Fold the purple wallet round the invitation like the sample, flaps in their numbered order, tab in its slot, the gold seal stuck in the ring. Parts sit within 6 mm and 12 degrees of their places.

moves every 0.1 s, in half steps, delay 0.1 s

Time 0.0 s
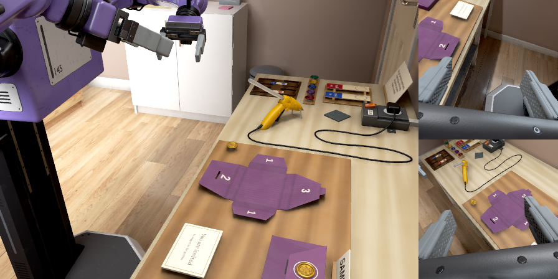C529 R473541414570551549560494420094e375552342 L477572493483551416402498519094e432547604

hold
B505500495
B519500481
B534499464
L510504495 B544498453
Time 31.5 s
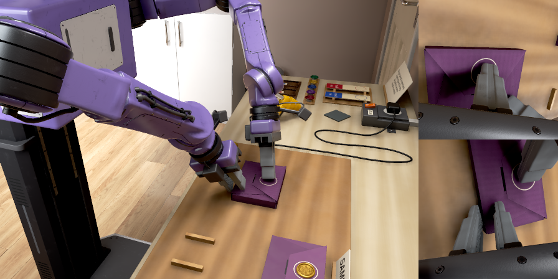C529 R511624422545585527588463470020e443529353 L530623426504589454462459417000e514535524

hold
hold
R495490497500500500508 L498492499
R488478493 L497482505
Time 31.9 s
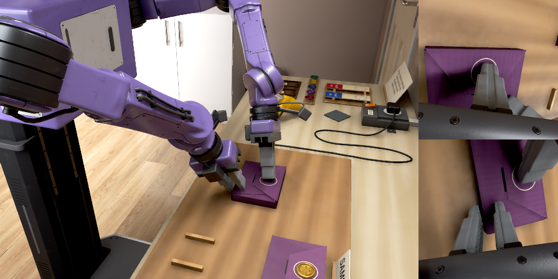C529 R511624422545585527588463470028e443529353 L530622426504589454462459417000e514535524

R480458476 L484468535
R471444459 L467460569501500498500
R464434443497502501500 L456466600509506489500
R461432437495502501522 L451476613519512481540
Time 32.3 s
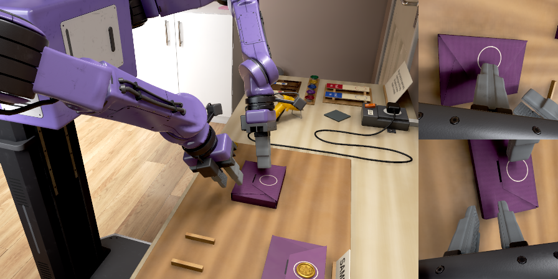C529 R507616416546585527588463469028e435523349 L526617435506589455460460417000e512530534

R460432434492502502500 L452488618527516474540
R460436434491502504500 L453496621529516471540
R464446443 L453500621530518469518
R470456456495502504500 L454502619529518471500
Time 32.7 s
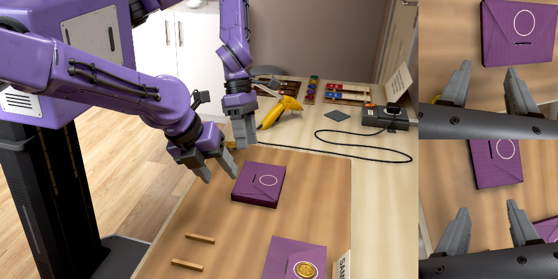C529 R500605405545586522588462470050e420516345 L518615455517593468448481417055e506520544

R483474474 L460502604527516474500
R492488486 L468502584521512480500
L481502551514506488500
hold
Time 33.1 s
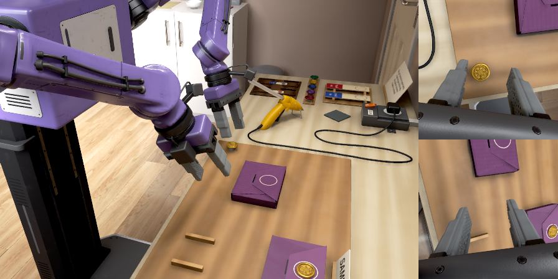C529 R498601402544587521588463470050e415516343 L512615470527594478440498420055e502514550

L498500508
hold
hold
L504518498
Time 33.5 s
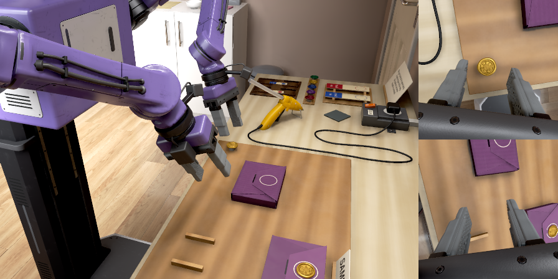C529 R498601401544587521588463470050e415516343 L511615471527594479440500420055e502514550

L509536494
L512548491502500501500
L515548490
L511538493
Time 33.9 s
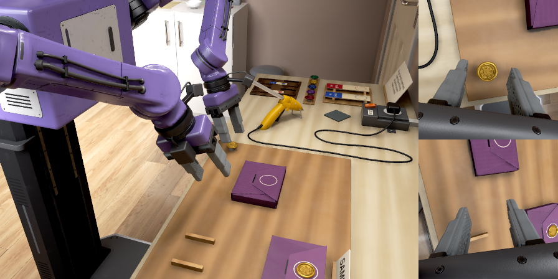C529 R498601401544587521588463470050e415515343 L513622470527594480440500420055e505517546

L508524495
L504512498
hold
L501502498
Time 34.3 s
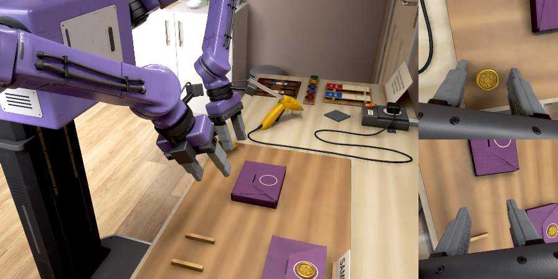C529 R498601401544587521588463470050e415515343 L514625469527594480440500420055e506519544

hold
L500500500500498500472
hold
hold
hold
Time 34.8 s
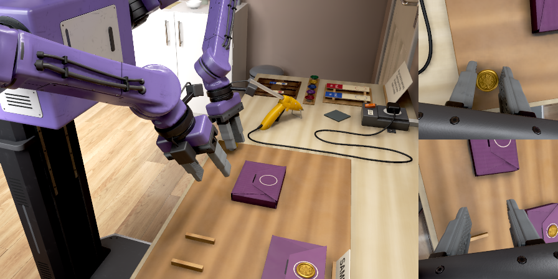C529 R498601401544587521588463470050e415516343 L514626469527594480440500420030e507520544

L502492492
L506474478500502500495
L518462455
L527460432500500500500
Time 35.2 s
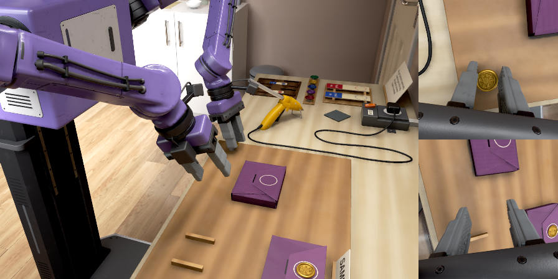C529 R498601402544587521588463470050e415516343 L516622466527594480440500420030e506518542

L534468413
L538478402
L543484395
L542490392
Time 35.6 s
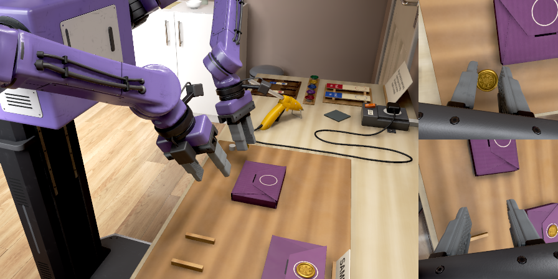C529 R498601401544587521588463470050e415515343 L522618450527594480440501420030e509517529

L542494392
L542500392
L538506402
L534512417
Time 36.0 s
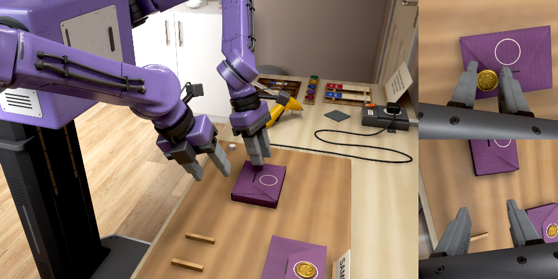C529 R498601401544587521588463470050e415515343 L529618432527594480440500420030e510522514

L523512443
L513508471
hold
hold
